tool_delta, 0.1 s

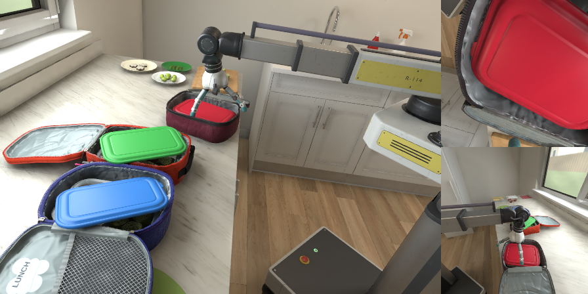R 48 460 985, 22 97 12, -86 14 49, 142, tips 0 -105 130, 92 53 131, -92 53 131. Camera 554, 6 54 84, 99 -12 0

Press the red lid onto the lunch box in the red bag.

R501503500t500502502i499499501m502499501
